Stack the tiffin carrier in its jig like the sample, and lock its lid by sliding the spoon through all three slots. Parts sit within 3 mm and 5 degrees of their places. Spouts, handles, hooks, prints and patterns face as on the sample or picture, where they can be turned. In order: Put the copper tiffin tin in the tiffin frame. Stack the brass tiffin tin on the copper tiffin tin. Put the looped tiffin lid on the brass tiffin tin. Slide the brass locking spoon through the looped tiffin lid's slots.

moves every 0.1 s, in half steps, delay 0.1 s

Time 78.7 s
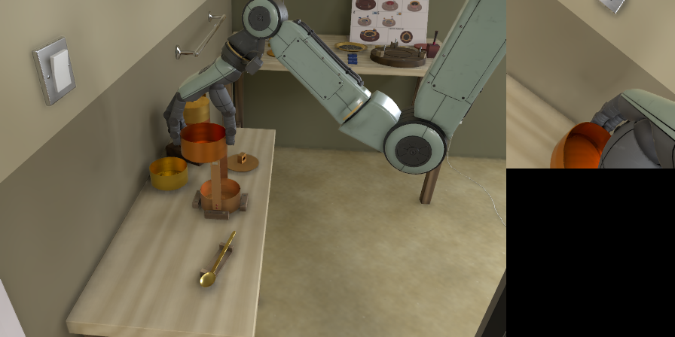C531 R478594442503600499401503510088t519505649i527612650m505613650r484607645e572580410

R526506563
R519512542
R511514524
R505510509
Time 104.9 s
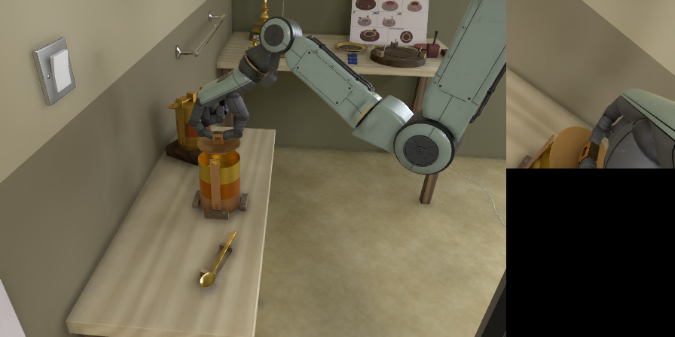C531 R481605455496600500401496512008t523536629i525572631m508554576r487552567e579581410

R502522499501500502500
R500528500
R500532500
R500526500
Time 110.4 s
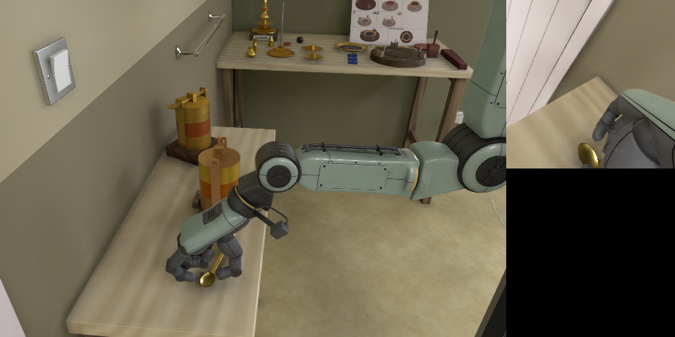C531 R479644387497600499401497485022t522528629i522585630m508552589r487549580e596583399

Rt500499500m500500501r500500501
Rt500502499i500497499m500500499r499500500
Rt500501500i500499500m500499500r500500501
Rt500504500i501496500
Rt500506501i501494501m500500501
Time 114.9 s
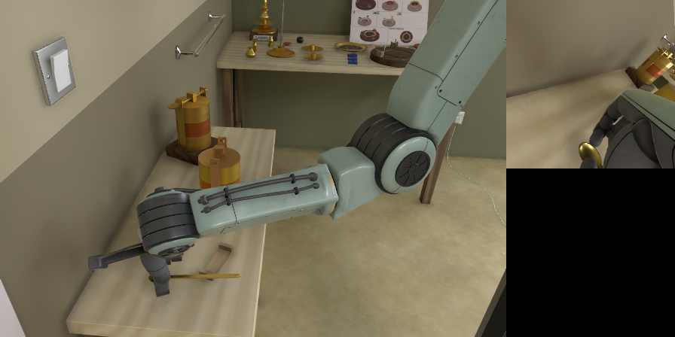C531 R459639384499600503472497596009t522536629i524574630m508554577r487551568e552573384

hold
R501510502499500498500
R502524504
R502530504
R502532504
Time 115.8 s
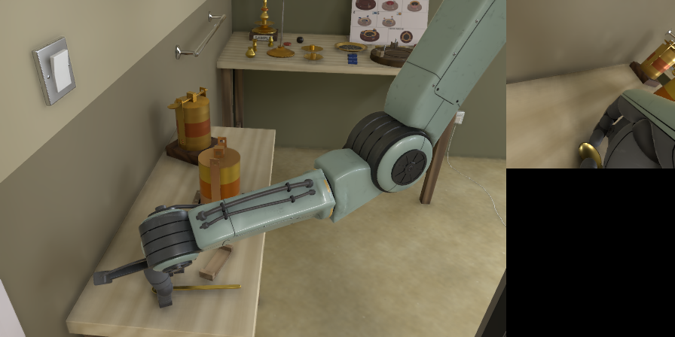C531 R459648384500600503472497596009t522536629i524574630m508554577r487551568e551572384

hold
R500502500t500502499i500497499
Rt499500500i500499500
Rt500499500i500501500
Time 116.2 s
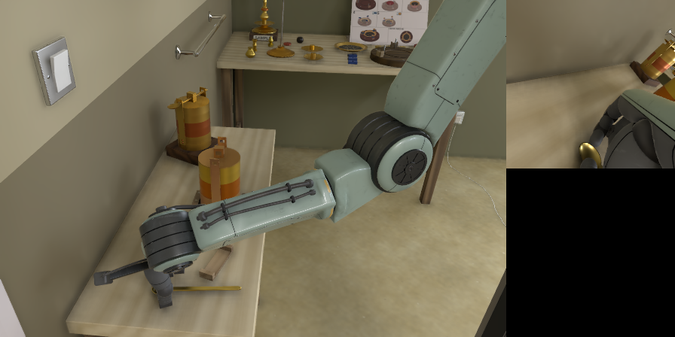C531 R459648384499600503472497596009t522536629i524574630m508554577r487551568e551572384

Rt500499500
Rt500498500i500502500
hold
Rt500495500i499506500m500500501r500500501
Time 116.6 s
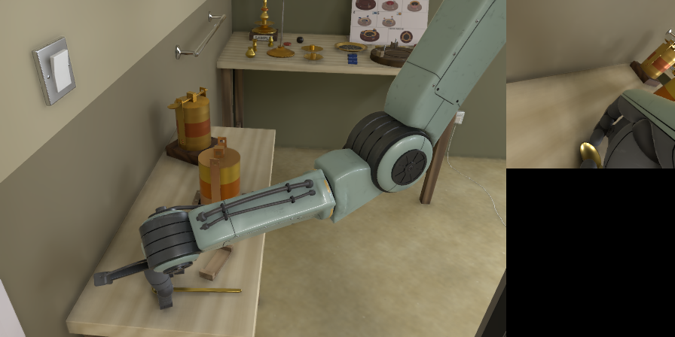C531 R459648384500600503472497596012t522534629i524576631m508554577r487551568e551572384

Rt500493501i499508500m500499506r500498505
Rt500495500i499507500m500500507r500499506
Rt500498500m500500507r500499507
Rm500499506r500499506
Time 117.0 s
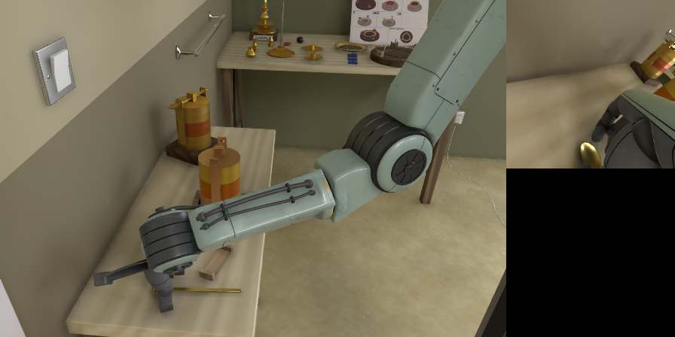C531 R459648384500600503472497596022t522528629i523584631m508554584r487549574e551572384

Rm500499505r500499505
hold
Rm500500502
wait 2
R500484500t500499500i500501500
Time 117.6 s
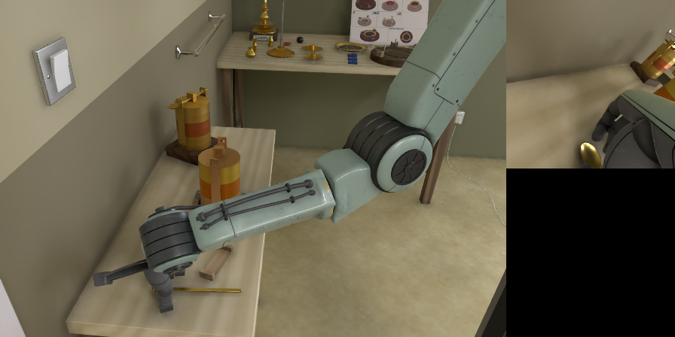C531 R459648384500600503472497596022t522528629i522585631m508552590r487548579e551572384

R500468500500498500500
R500470500500488500500
R501480502500478500500
R501488502500472500500
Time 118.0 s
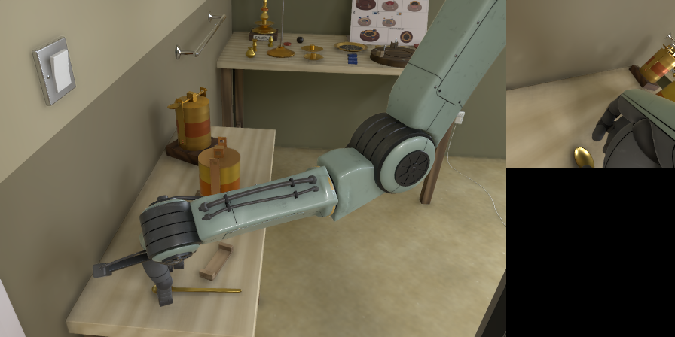C531 R459642384500600503466497594023t522527629i522585631m508552590r487548579e555574385

R500492500500468500500
R500494500500466500500
R499494498500464500500
R499494498498464501500
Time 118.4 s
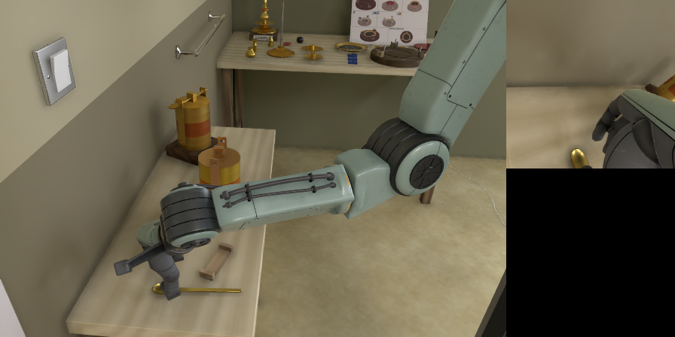C531 R459640384499600503443498582023t522527629i522585631m508552590r487548579e562577389

R500494500499466503500
R498494501501466502500
R497494499500464500500
R497496499498464501500
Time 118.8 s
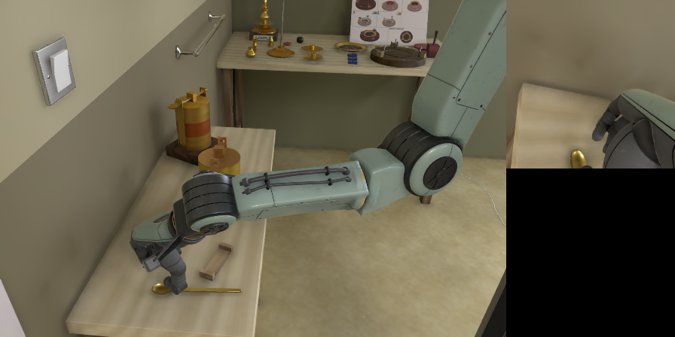C531 R458639384498600502423497564023t522527629i522585631m508552590r487548579e569579392

R497496499498466501500
R499494498500466500500
R497494499500466500500
R498494501498466501500
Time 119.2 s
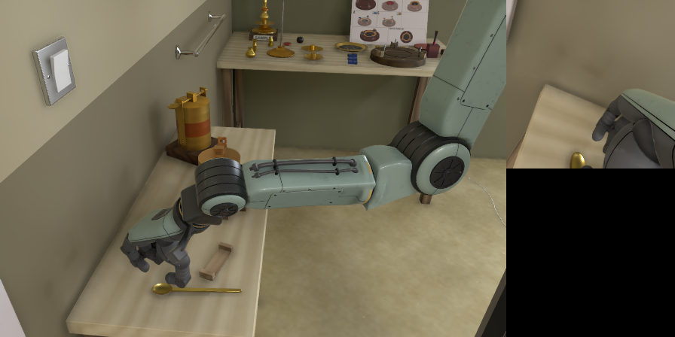C531 R458638384498600502409497540023t522527629i522585631m508552590r487548579e573581395

R498494501498464501500
R497494499500464500500
R497496499500466500500
R497498499500466500500
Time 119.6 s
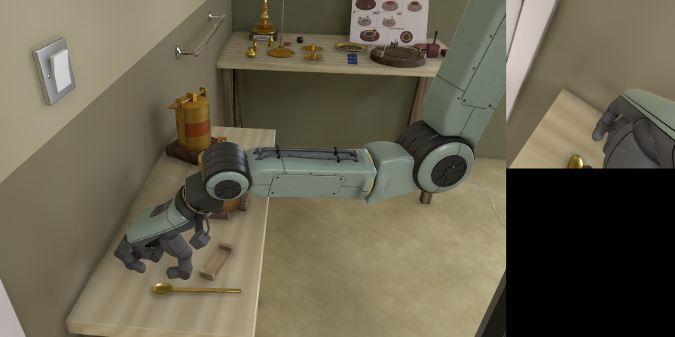C531 R457637384498600501401498514023t522527629i522585631m508552590r487548579e574581397

R500498500500466500500
R500500500498466501500
R500502500498466501500
R498502501500468500500
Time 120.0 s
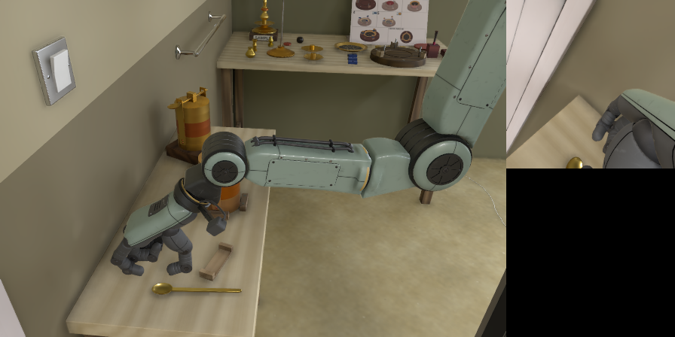C531 R457637383497600500401497487023t522527629i522585631m508552590r487548579e574581398

R498502501500468500500
R500502500500466500500
R500502500500468500500
R500504500499468498500
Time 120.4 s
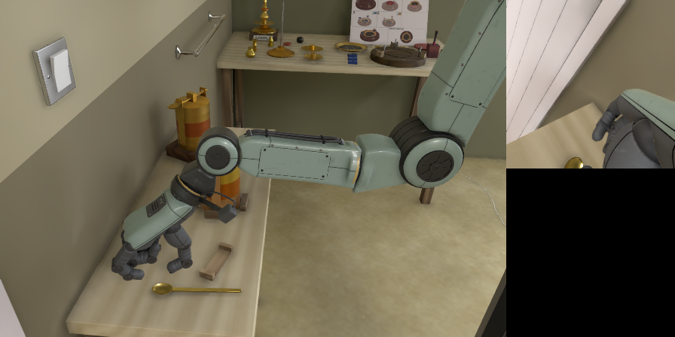C531 R457637383497600500407497462023t522527629i522585631m508552590r487548579e570580400

R500504500499468498500
R498504501500468500500
R498506501500468500500
R498504501500468500500
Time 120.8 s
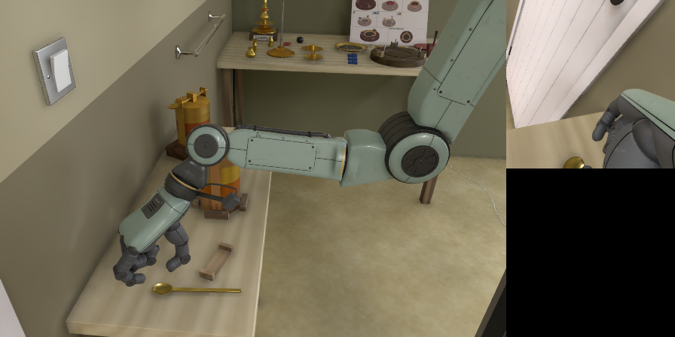C531 R457638383498600499420497440023t522527629i522585631m508552590r487548579e564579401

R501504502499470498500
R500504500499470498500
R500504500500470500500
R500504500500470500500
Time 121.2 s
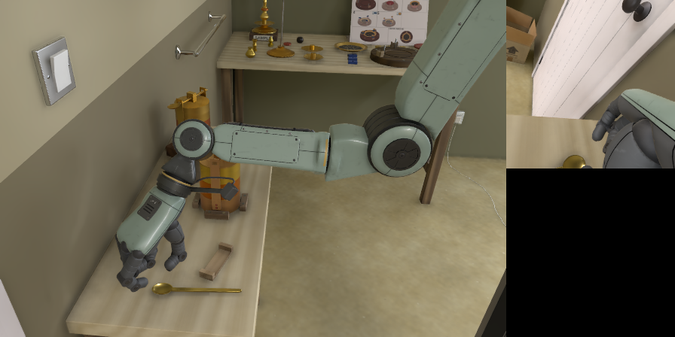C531 R457639383498600498437497423023t522527629i522585631m508552590r487548579e558576403

R500504500499470498500
R500504500499468498500
R498504501500470500500
R498504501500470500500
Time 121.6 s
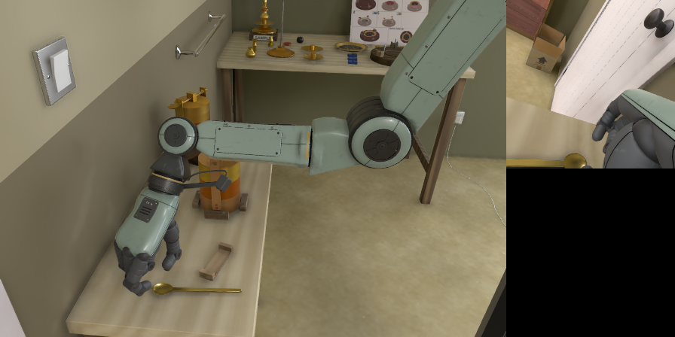C531 R457640383499600498457497410023t522527629i522585631m508552590r487548579e550573405

R500504500500470500500
R500504500500470500500
R500504500499470498500
R500504500499472498500
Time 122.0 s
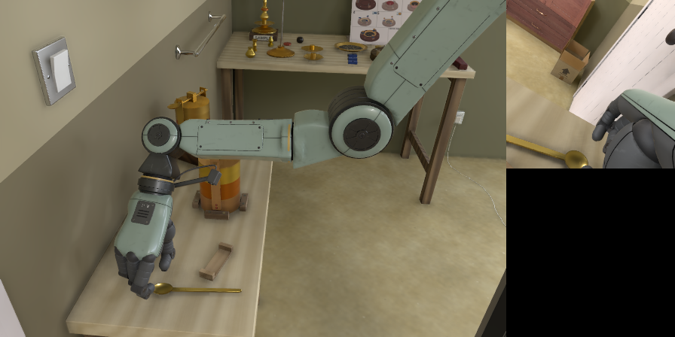C531 R457641383499600497480497402023t522527629i522585631m508552590r487548579e541568406

R500504500500472500500
R500504500500474500500
R500504500502476499500
R500504500502480499500
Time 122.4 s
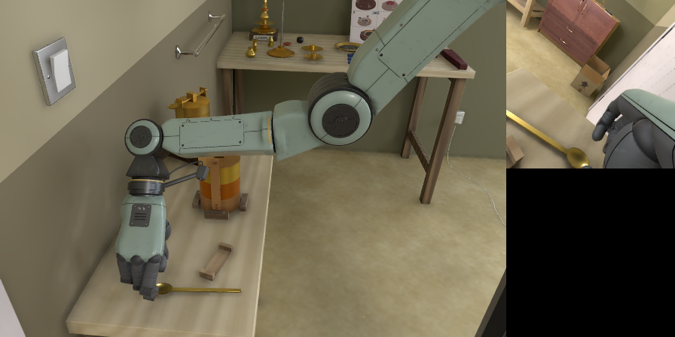C531 R457642383500600497500497400023t522527629i522585631m508552590r487548579e533563406

R500502500500486500500
hold
hold
R500510500500496500500
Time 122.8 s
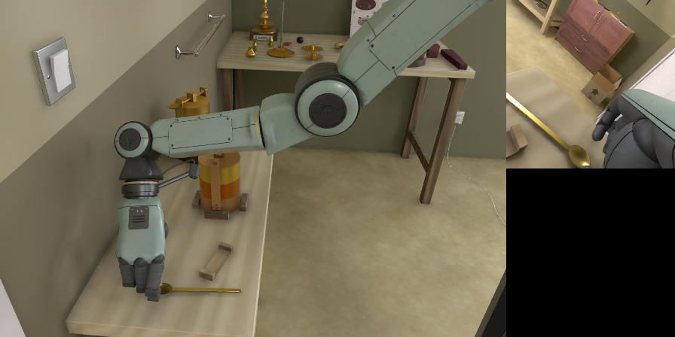C531 R457643383500600497509497400023t522527629i522585631m508552590r487548579e530561406

R499520498499494498500t500502500i500498500
R499524498499496498500
R500522500t501504499i501496499m500500498r500500499
R502512499t500502500i500499500m499500500r500500501
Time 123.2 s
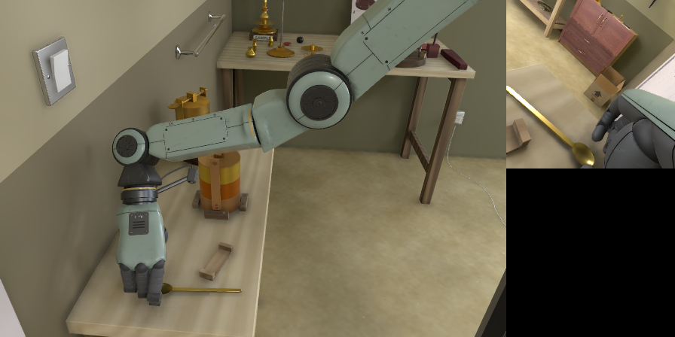C531 R457647383501600497512497401021t522528629i523584631m508552590r487548579e525556407

R500502500t500501499i500498499m500500499r499500500
Rt500499500i500501500m500500501r500500501
Ri500499500
Rt500502500i500497500m500500499r500500498
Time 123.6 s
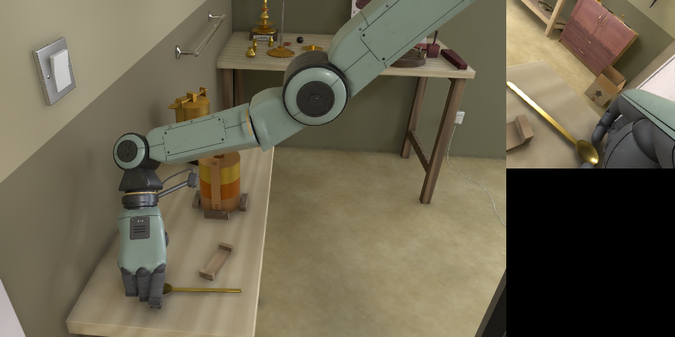C531 R457648383501600497512497401019t522530628i523582630m508552589r486548580e525556407

Ri500497500m500500501r500500501
Rt500506500i501495500m500500501r500500501
Rt500508500i501493500m500500501r500500501
Rt500510500i501490500
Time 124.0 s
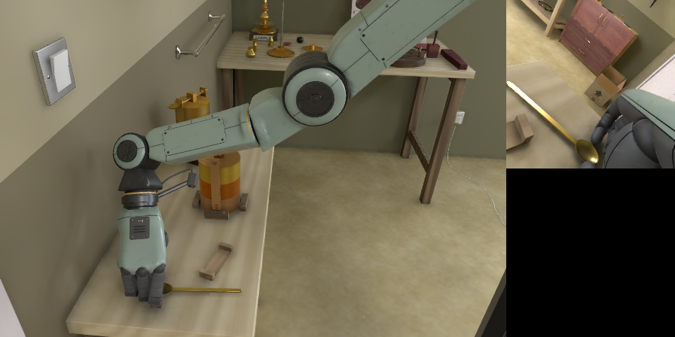C531 R457648383501600497512497401012t522534628i524578630m508552590r487548580e525556407

Rt500508500i500495500
Rt500497499i500500499r500500499
Rt501498498i501498498m500500497r500500497
Rm500499496r500500496
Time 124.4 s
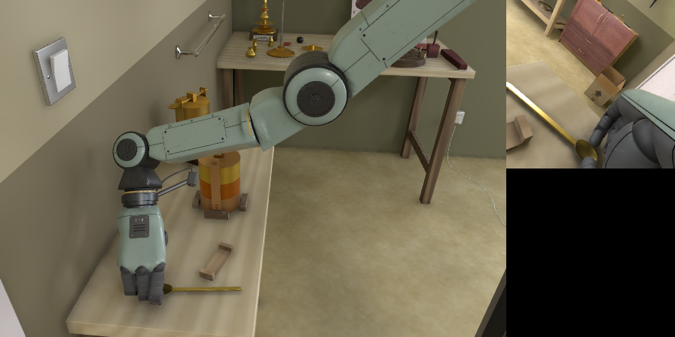C531 R457648383501600497512497401007t522537629i524574630m508552590r486548579e525556407

Rt500502499i500497499m500500496
Rm500500496r500500497
Rm500500497r500501497
Rt500502499i500497499m500500497r500501497
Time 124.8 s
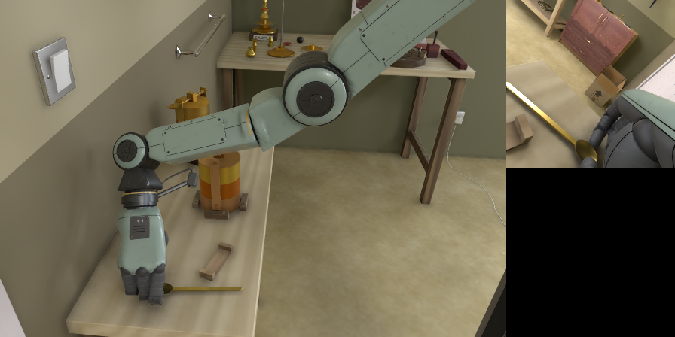C531 R457648383501600497512497401007t522536628i524574630m508552584r486549575e525556407

Rt500503499i500496499m500500497r500501497
Ri501495499m500500497r500501497
R500498500t500505498i501494498m500500497r500501497
R500494500m500500497r500501497
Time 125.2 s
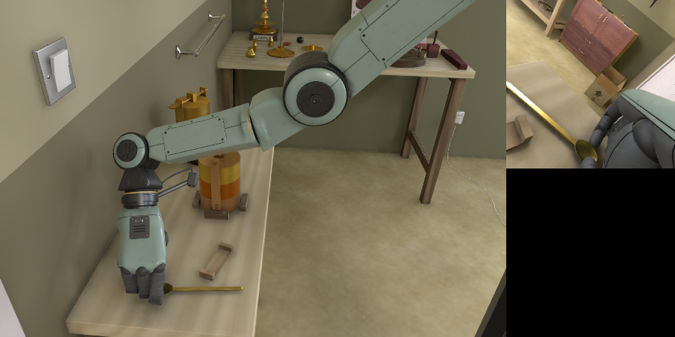C531 R457648383501600497512497401007t522537628i524573630m508552580r486550571e525556407

R500484500500504500500
R500468500500508500500m500501498r500501498
R504452503500510500500
R503436505500514500500
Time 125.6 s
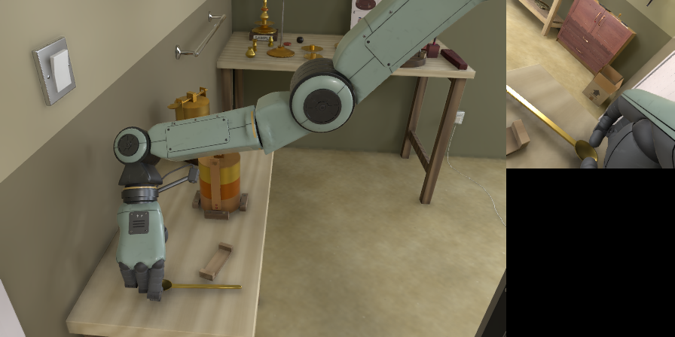C531 R457643383501600497508497400007t522537628i524573631m508553577r486551568e531562406

R504428507499518498500m500501499
R504422511499520498500
R506416515499522498500
R509408525499526498500
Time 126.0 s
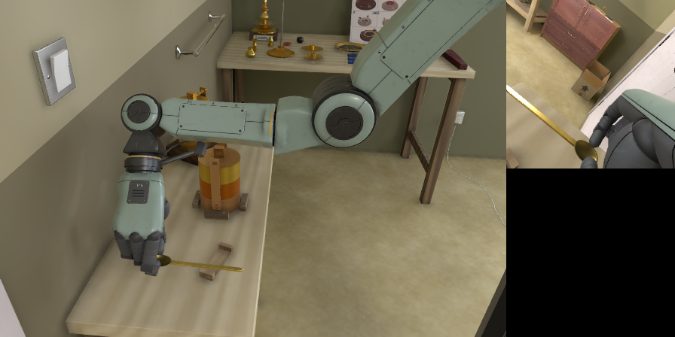C531 R458626385500600497494497400008t522537628i524573631m508554576r486552567e540568407

R515406535499530498500
R520410548499532498500
R523420563499532498500
R529440578498534496500
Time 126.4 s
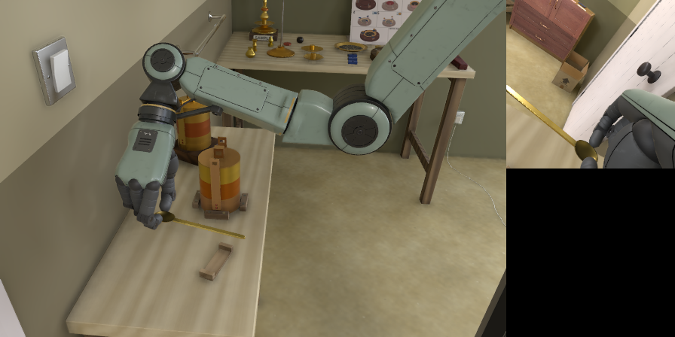C531 R461606394499600496471496404008t522537628i524573631m508554576r486552567e548571410

R533458589500534496500
R538480593501530497500
R538494598499526498500
R539506600499524498500
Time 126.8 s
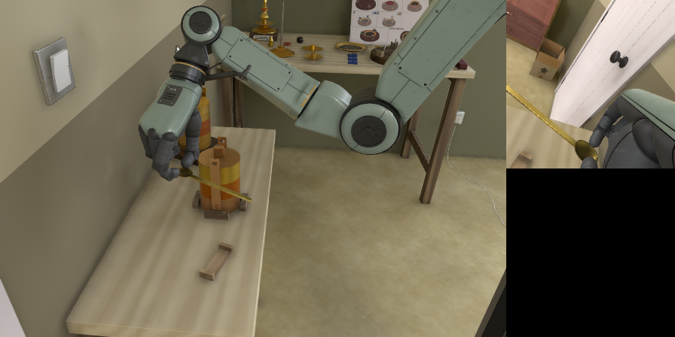C531 R469598414499600496449496414008t522537628i524573631m508554576r486552567e556574416

R534512600501522497500
R533516601501522497500
R531516602502524499500
R528514601502524499500
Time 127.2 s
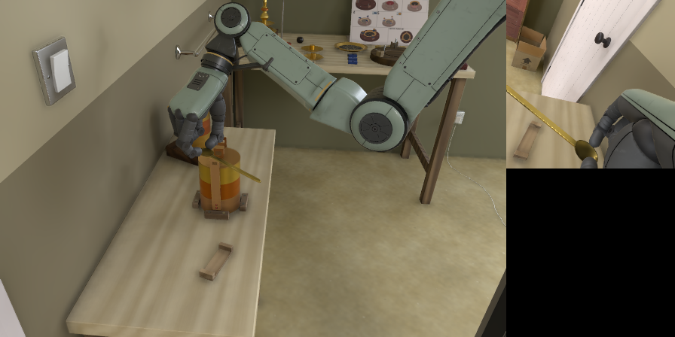C531 R477600436499600495435495425008t522537628i524573631m508554576r486552567e561575422

R526514602502522499500
R523514604502522499500
R520514603499524498500
R518512602499524498500
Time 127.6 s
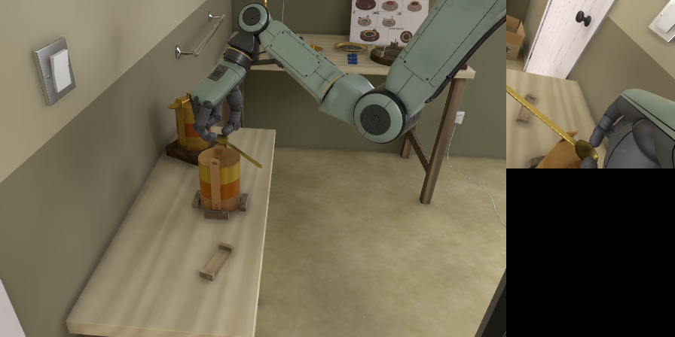C531 R483604459498600495422495437008t522537628i524573631m508554576r486552567e563574429

R514512604502522499500
R512514605502522499500t501504499i501494497
R510512604502522499500
R509512603502522499500
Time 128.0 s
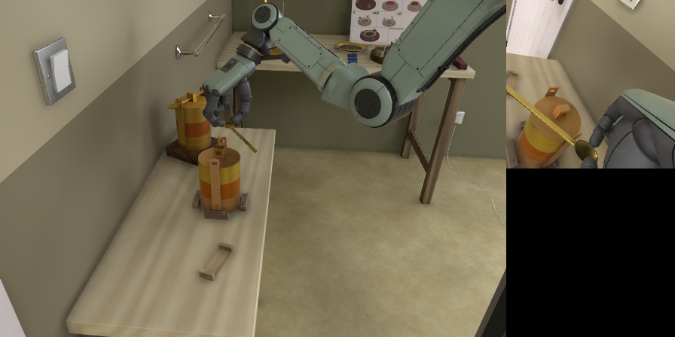C531 R486607482498600494412496452008t522536629i524573631m508554576r486552567e563569440

R507512604502522499500
R505512605502524499500
R505514600502528499500
R503514585502530499500
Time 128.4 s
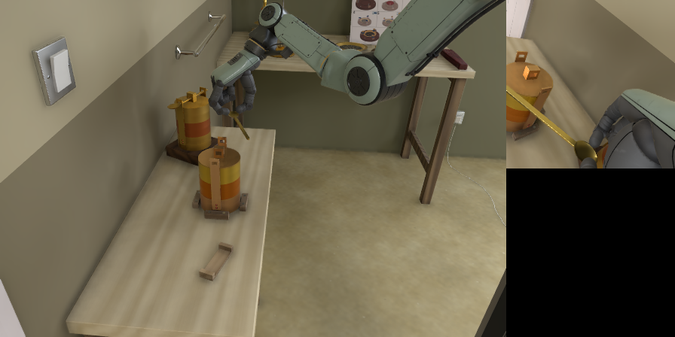C531 R487610505498600494405496469008t522536629i524573630m508554576r486552567e561562452

R501512564503532501500
R497508524503532501500
R496506489502528499500
R494504469502520499500
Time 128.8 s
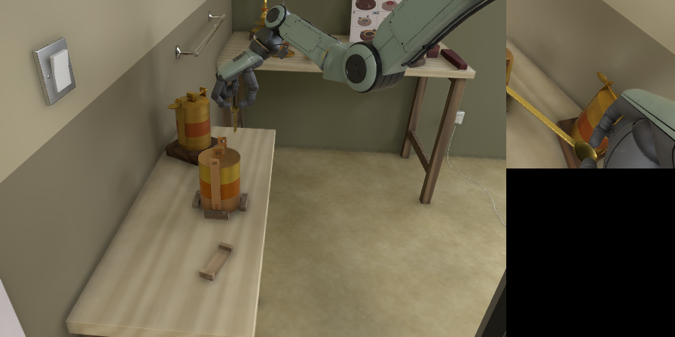C531 R488612515497600495400497492008t522536629i524573630m508554576r486552567e563564451

R494500469502512499500
R497500481
R499500494
R500502500498500501500
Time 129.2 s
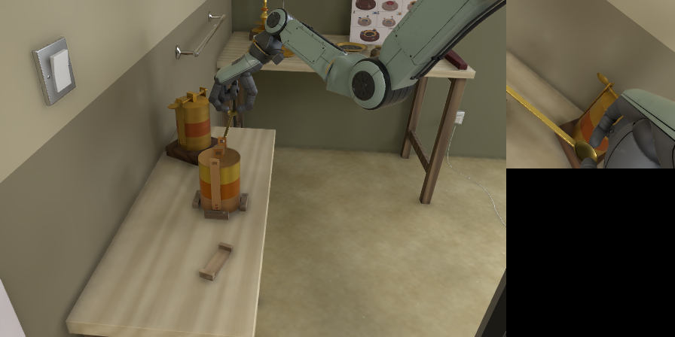C531 R487613510497600496400497500008t522536629i524573630m508554576r486552567e564567446

R500500500
hold
R500498496501500497500
R498500492
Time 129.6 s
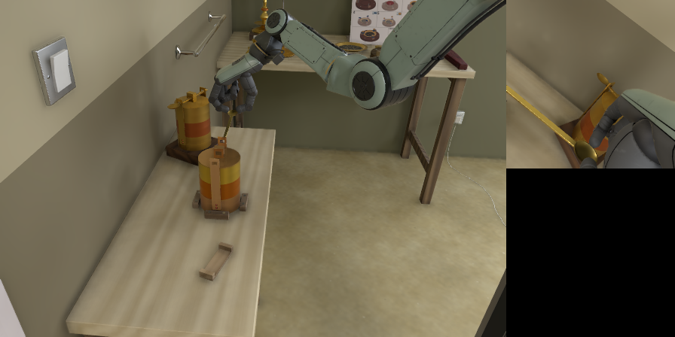C531 R487613510497600495400497500008t522536629i524573630m508554576r486552567e564567446

R496500489500502496500
R497500486
R498498485
R499498482
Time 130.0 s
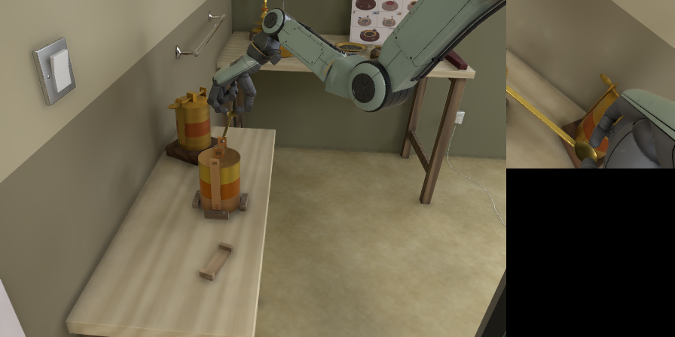C531 R486613508500600496400500501008t522536629i524573630m508554576r486552567e564568444

R497498479
R498500476
R498500471
R495498471
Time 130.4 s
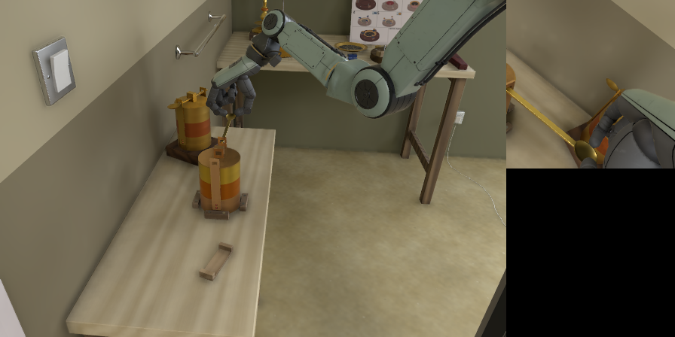C531 R486613503500600496400500501008t522536629i524573630m508554576r486552567e565570440

R496500472
R498500476
R499500487
hold
